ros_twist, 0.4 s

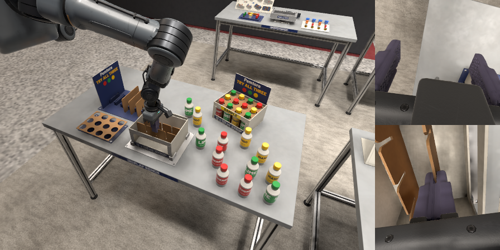R 266 -342 105, 0 0 -100, -96 -28 1, 2. L 576 392 285, 7 0 -100, 32 -95 2, 94. Base. Camera -197 -935 826, 55 48 -68, 66 -75 1

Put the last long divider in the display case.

right_twist: {linear: {x: 0.000, y: 0.001, z: -0.023}, angular: {x: 0.00, y: 0.00, z: 0.00}}
right_gripper: {position: 0.000}
left_twist: {linear: {x: 0.000, y: 0.000, z: 0.000}, angular: {x: 0.00, y: 0.00, z: 0.00}}
left_gripper: {position: 0.094}
cmd_vel: {linear: {x: 0.000, y: 0.000}, angular: {z: 0.000}}
